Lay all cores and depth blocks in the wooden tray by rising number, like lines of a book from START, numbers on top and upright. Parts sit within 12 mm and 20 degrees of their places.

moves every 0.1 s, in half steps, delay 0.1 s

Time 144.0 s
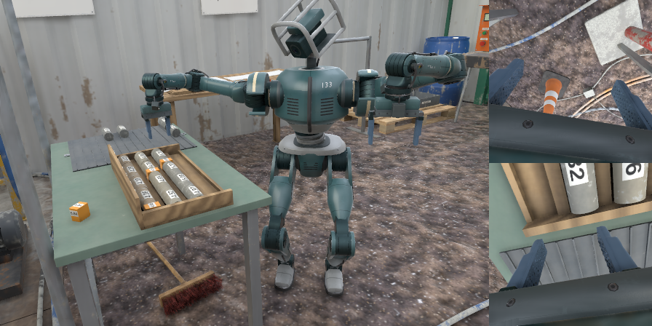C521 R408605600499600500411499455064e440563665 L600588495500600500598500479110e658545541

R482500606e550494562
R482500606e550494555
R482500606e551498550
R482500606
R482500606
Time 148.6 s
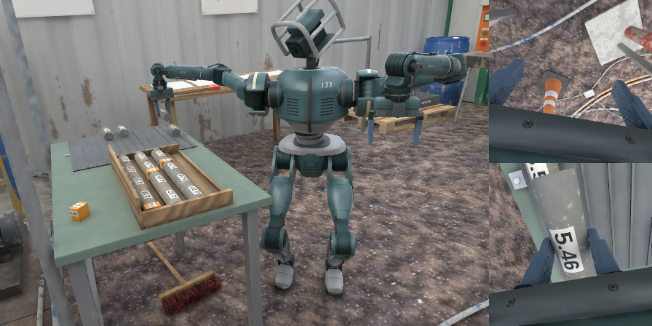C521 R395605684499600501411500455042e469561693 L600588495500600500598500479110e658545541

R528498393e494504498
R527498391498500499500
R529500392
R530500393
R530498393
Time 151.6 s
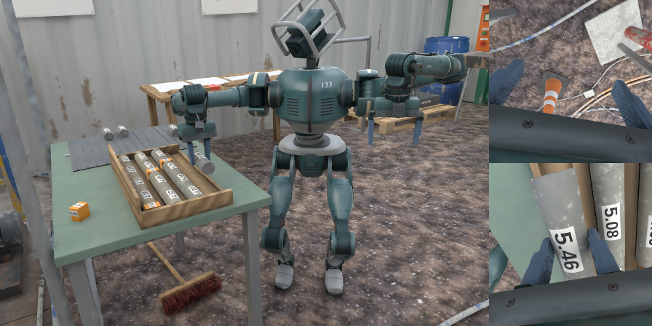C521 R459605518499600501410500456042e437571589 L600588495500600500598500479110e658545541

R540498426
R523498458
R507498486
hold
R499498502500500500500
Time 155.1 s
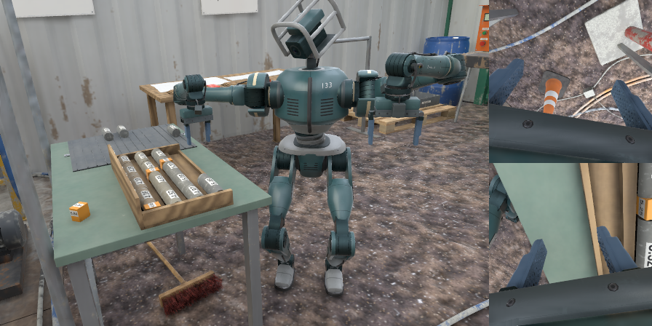C521 R450605574498600499410498456064e430572640 L600588495499600500598500479110e658545541

R484502607501498498500
R484500607e564490617
R486500608e582474619
R488500608e601452615
R490498606e610460602
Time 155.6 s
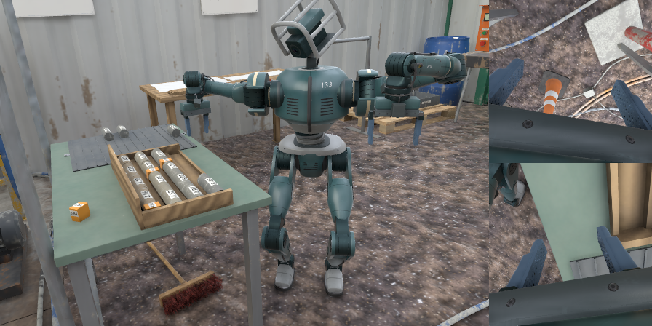C521 R446605604499600499411499455064e445569674 L600588495500600500598500479110e658545541

R491498597
R492500581
R495500547
R498500518
hold
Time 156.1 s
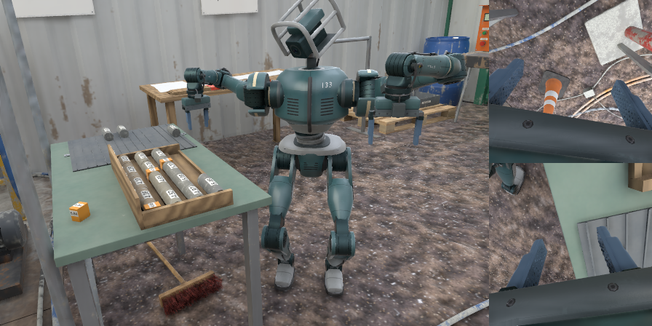C521 R444605624499600499411499455064e469566693 L600588495500600500598500479110e658545541

hold
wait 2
B499498500
B495494500
B490489500
B484483501
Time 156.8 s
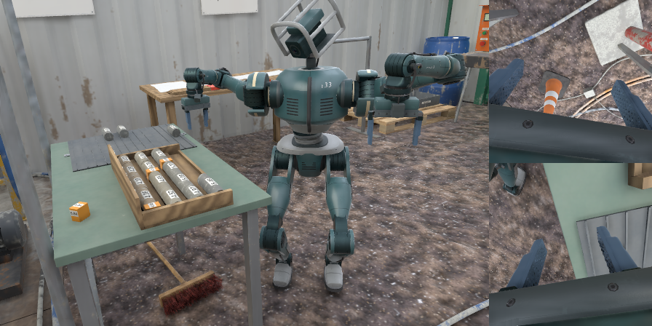C521 R443605624499600500411499455064e468566694 L599588496499600500598500479110e658545542

B480477501
B476473501
B473470501
B470467501
B469465501
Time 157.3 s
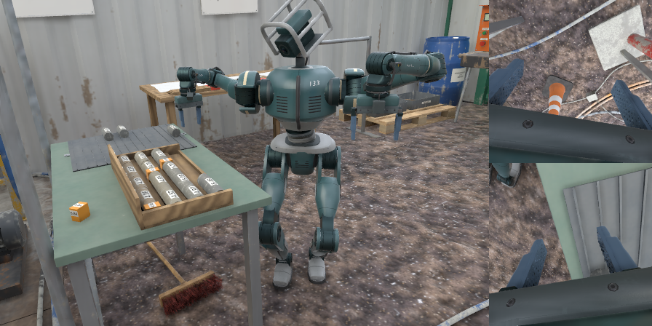C521 R433605638499600500411499455064e458566708 L590588510499600500598500479110e648545556

B469464501
B469464501
B470466501
B473469501
B475472501
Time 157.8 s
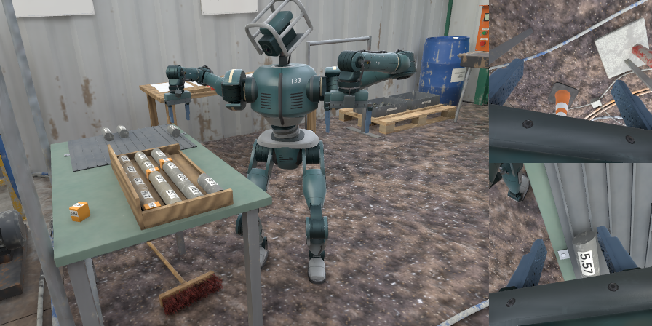C521 R418605658499600500411499454064e443566728 L575588530500600500598500479110e633545577

B479476501
B483481501
B488486500
B493492500
hold
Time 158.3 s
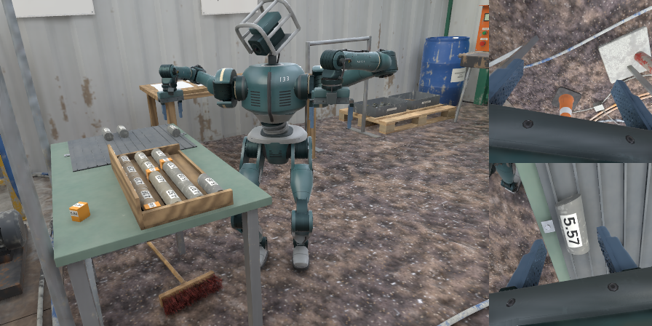C521 R408605671499600500411499454064e433566740 L565588544500600500598500480110e624545590

hold
hold
hold
hold
R498536503500502500500
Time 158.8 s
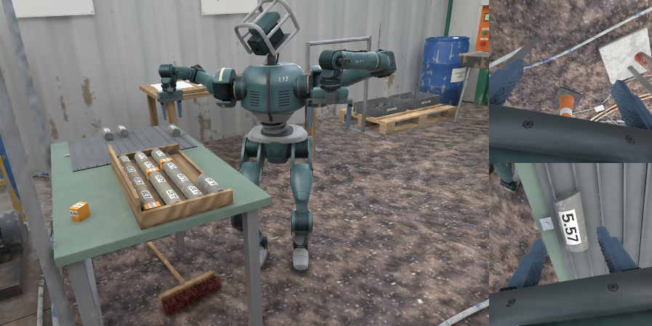C521 R408605671499600500411499454064e432566741 L565588544500600500598500480110e623545591

R494572505500504500500
R495580504
R499568502
R500540500500500500500
Re498508499
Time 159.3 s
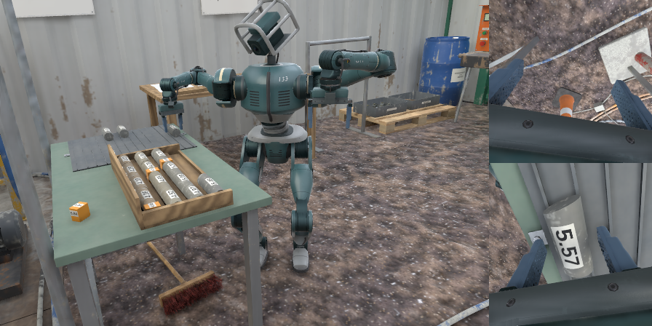C521 R407622672499600500410499456064e434568742 L565588544500600500598500480110e623545591

R500500500
R500498500500500500460
R500500500500500500460
R500500500500500500460
R500500500500500500460
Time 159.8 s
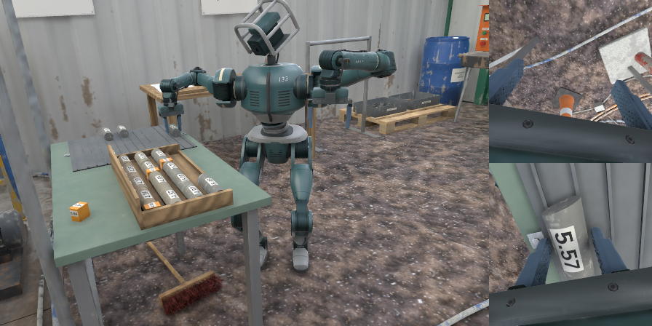C521 R407622672499600500410499456046e434569742 L565588544500600500598500480110e623545591

R500500500500500500460
R500500500500500500490
R500494500500500500490
R500472500500500500490
R499444497
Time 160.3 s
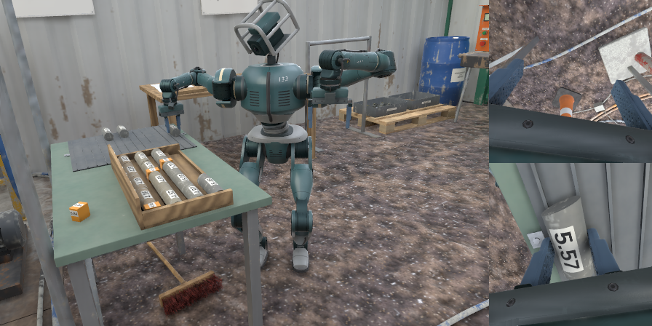C521 R407621672499600500410499456042e434569742 L565588544500600500598500480110e623545591

R502422487
R504420469500502500500e459484475
R504448437500504500500e429486452
R506482410500504500500
R509498395500506500500
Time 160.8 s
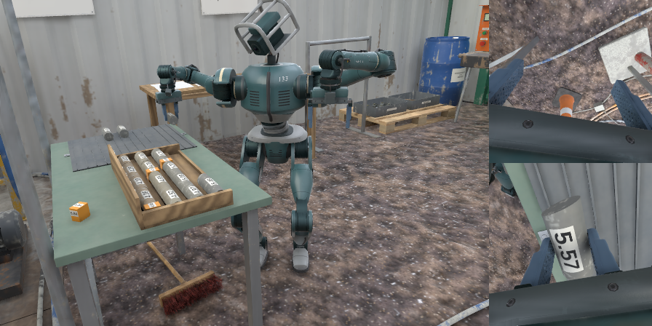C521 R408605662499600500410499457042e425565737 L565588544500600500598500480110e623545591

R510500393500506500500
R510500393500504500500
R512500394500504500500
R512498394499506502500
R513498395497506501500
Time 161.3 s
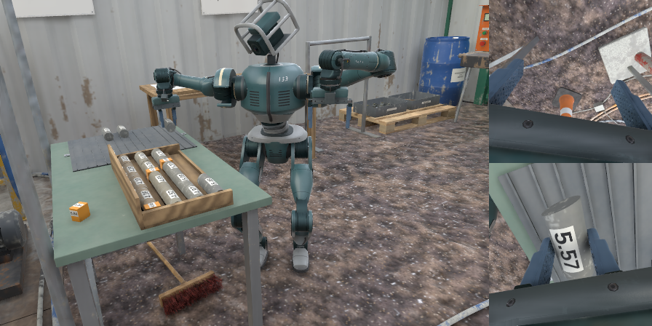C521 R410605636499600501408500461042e401564709 L565588544500600500598500480110e623545591

R514500394498504499500
R514500394500504500500
R516500395499504502500e486540375
R519498394499506502500
R520498395e510520386
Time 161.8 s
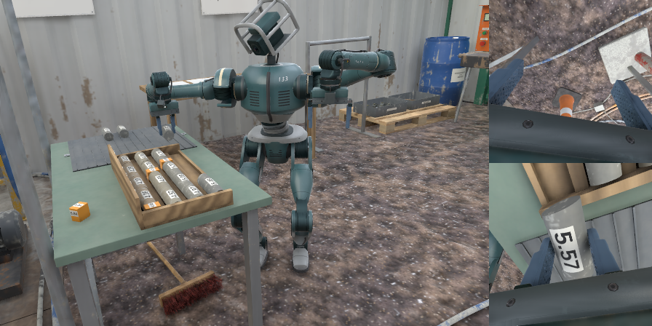C521 R415605604499600501406500466042e392575674 L565588544500600500598500480110e623545591

R520500395500504500500e515500399
R519498394497506501500e521478405
R520496395497506501500e525468413
R520498395497504501500e534468414 Le500498500
R519498397499504502500
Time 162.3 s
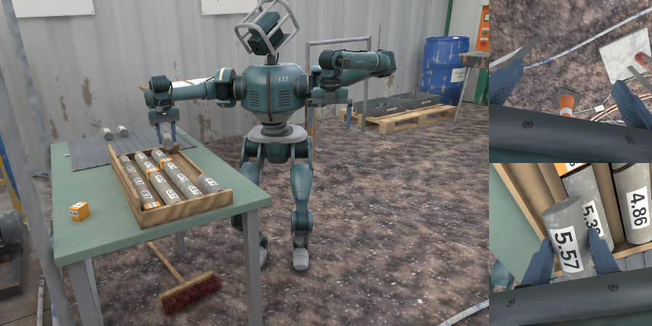C521 R421605576500600501404500471042e397574646 L565588544500600500598500480110e623545591

R520498407499504502500
R518498420497504501500
R510498453
R501498484
hold
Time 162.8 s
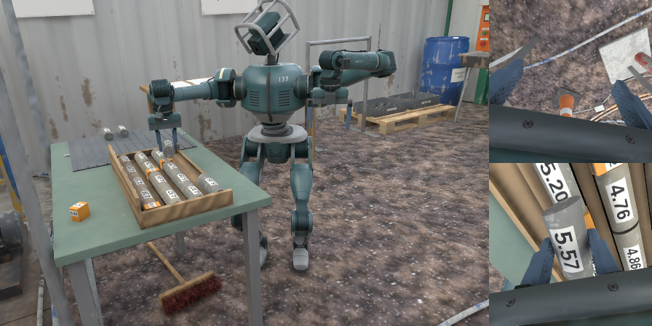C521 R425605557499600501403499475042e408571627 L565588544500600500598500480110e623545591

hold
B501500501
B503502511
B506504528
B509506545
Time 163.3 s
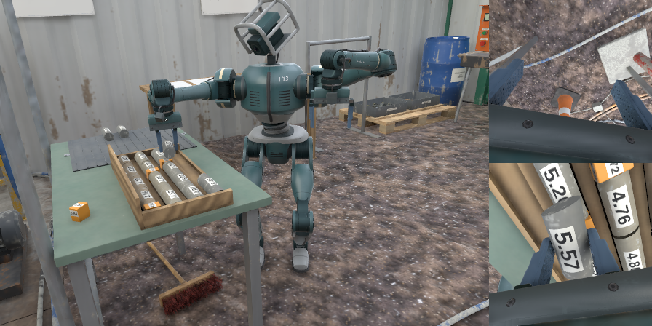C521 R427605554499600500404499472042e408571625 L568588544500600500598500482110e624545591

B511506554
B511506553
B509505542
B505503524
hold
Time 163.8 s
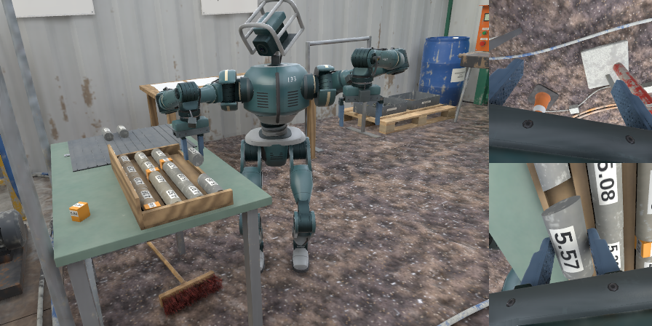C521 R453605532499600500410499456042e421571599 L593588547499600500600501499110e640545604

hold
hold
hold
hold
hold
R503510500
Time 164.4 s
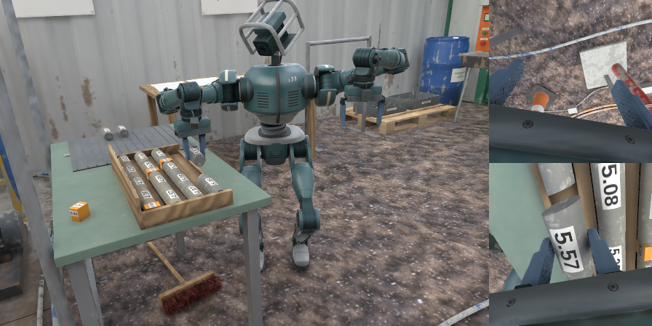C521 R453605532499600500410499456042e422571598 L593588547500600500600500500110e641545605

R506524497
R504544499
R501556499
R500554497
R503542494
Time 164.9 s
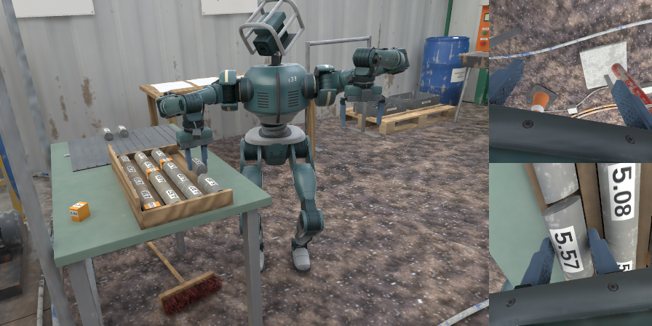C521 R453616531499600500410499456042e422575598 L593588547500600500600500500110e641545605

R503526494
R501514496500500500510
R501506499
hold
hold
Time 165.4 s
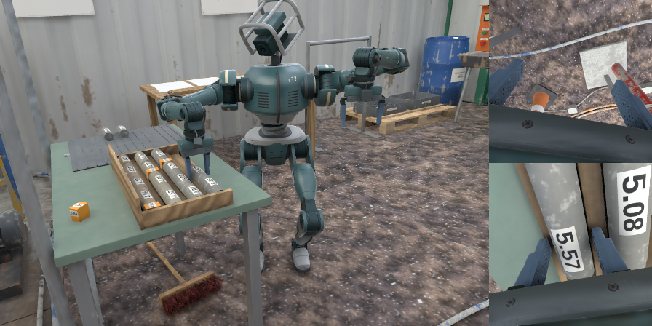C521 R454621530499600500410499456052e422577598 L593588547500600500600500500110e641545605

R499496501
R500472500
R497442503
R484426518
R467430538500500500512
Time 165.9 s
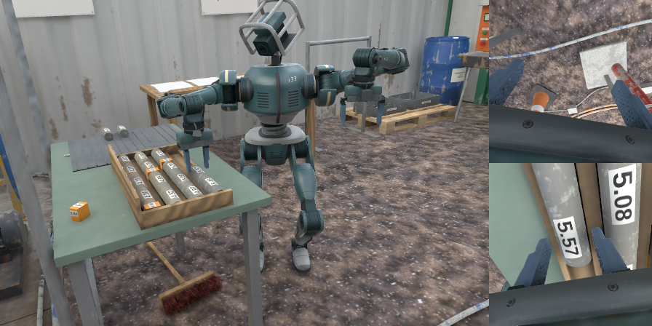C521 R454615530499600500410499456052e422575597 L593588547500600500600500500110e641545605

R448456559
R433484574
R427500580
R428500581
R430500583
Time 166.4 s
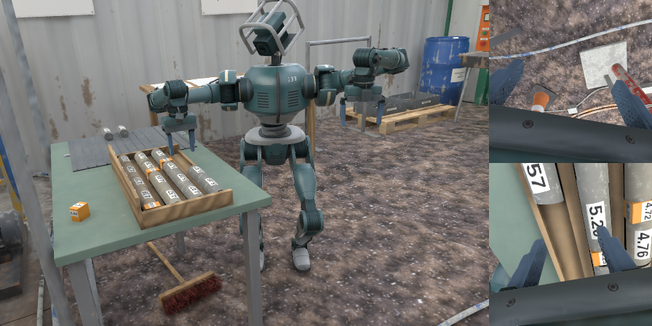C521 R437605549499600499410499456064e409573612 L593588547500600500600500500110e641545605

R428500581
R428500581503498500500
R428500581
R428500581
R427500580
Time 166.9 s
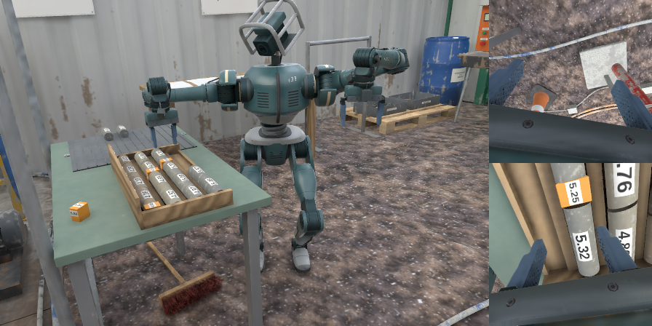C521 R418605571499600500411499455064e398573637 L593588547500600500600500500110e641545605

R428500578
R430500580
R428500581
R427500580e507498585
R427500580e512504578
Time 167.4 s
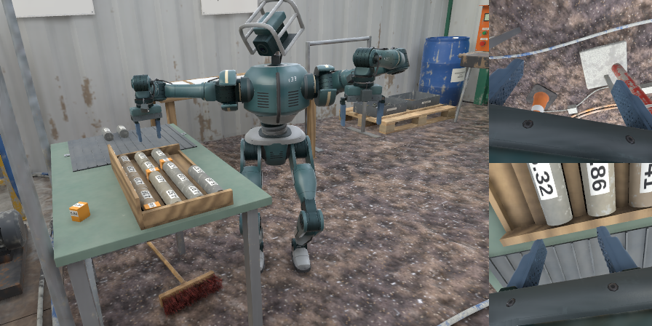C521 R400605591499600500411499455064e397571663 L593588547500600500600500500110e641545605

R430500580e516496571
R430500580501500499500e522474574
R427498580e525466568
R428498578e525468557
R427500580e526472553
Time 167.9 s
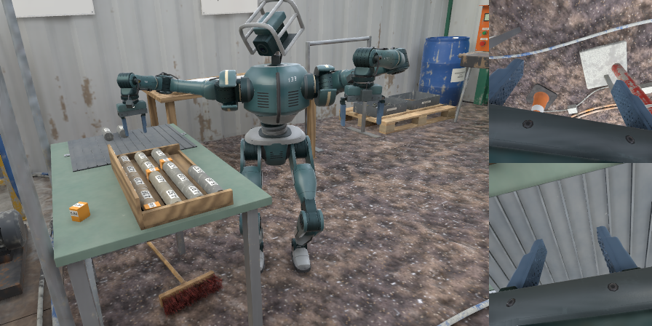C521 R378605615500600500411500455064e401567683 L593588547500600500600500500110e641545605

R430500580
R428500581
R427500580499500501500
R427500580
R427500580
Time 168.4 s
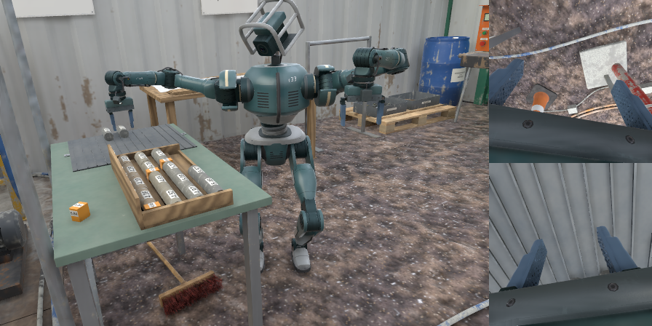C521 R359605637500600500411500455064e407562693 L593588547500600500600500500110e641545605

R427500580e501502501
R428500578e496504493
R428500578e489504483
R428500578
R428498578
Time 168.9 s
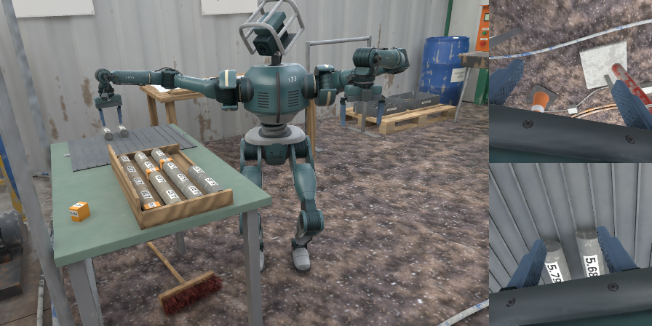C521 R339605659500600500411500455064e406563692 L593588547500600500600500500110e641545605

R438498566
R447498554
R463500536
R483502514
hold
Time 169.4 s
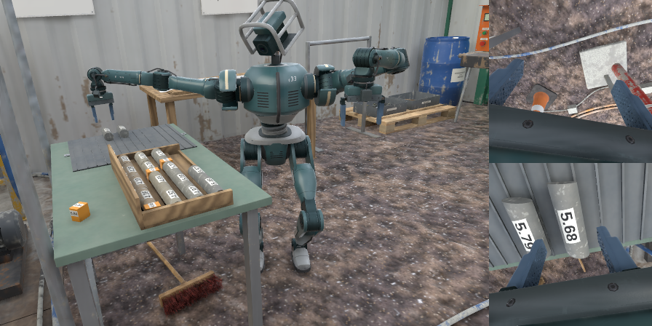C521 R326605674500600500411500455064e400562678 L593588547500600500600500500110e641545605

R499500499
hold
R500512500
R501532501
R501552501501502501500
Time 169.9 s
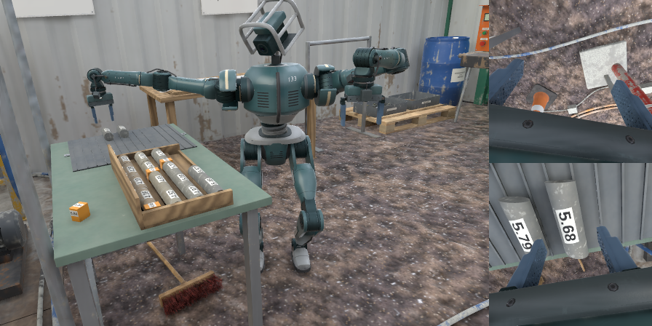C521 R326607674500600500411500455064e400562677 L593588547500600500600500500110e641545605

R501566499
R501562499500500500500
R500548500
R500530500
R500512500
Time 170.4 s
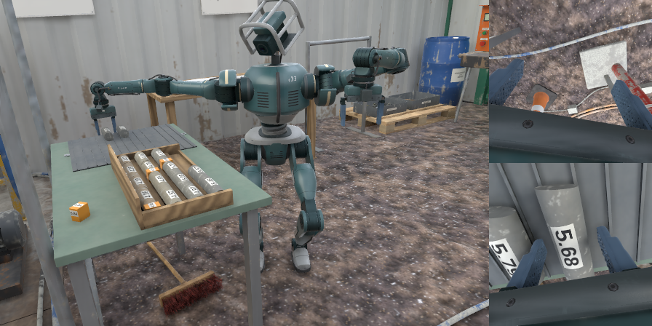C521 R326622674499600501411500455064e401569682 L593588547500600500600500500110e641545605

R500502500
hold
R500500500500500500460
R500500500500500500460
R500500500500500500460
R500500500500500500460
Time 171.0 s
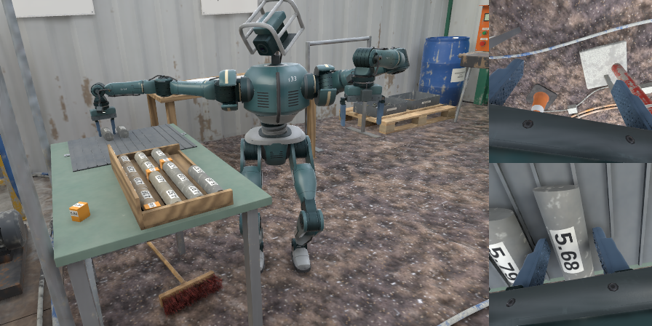C521 R326623674499600501411500455050e401569682 L593588547500600500600500500110e641545605

R500500500500500500460
R500498500500500500490
R500484500500500500490
R500456500500500500490
R506430494
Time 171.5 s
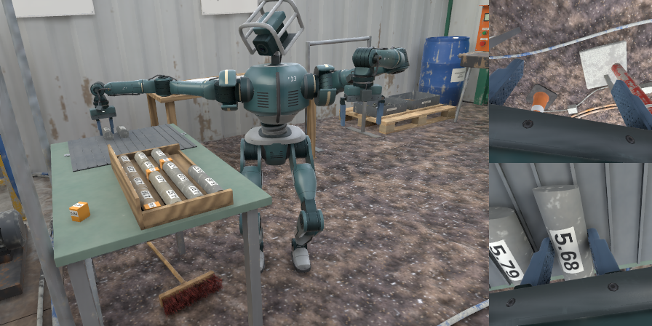C521 R326621674499600501411500455042e401569682 L593588547500600500600500500110e641545605

R517414483e507470510
R533428465
R552464447
R569492433
R574502427
